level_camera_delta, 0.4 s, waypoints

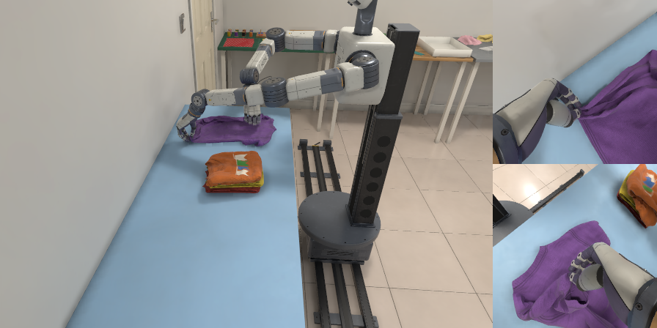R 53 769 1556, 6 91 40, 9 39 -92, 0, tips 16 44 122, 21 56 125, 4 54 124, -12 51 121, -27 53 109. L -254 787 1426, 15 99 8, 98 -14 -12, 0, tips 15 -43 122, 22 -56 125, 4 -55 124, -12 -51 122, -28 -53 110. Base. Camera 816, 0 55 84, 100 -1 0

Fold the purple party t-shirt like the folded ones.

R514486489495499499500t501507497i499494498m500499500r500500500l500500500 L500500500t501492497i499508497m500502499l500500500
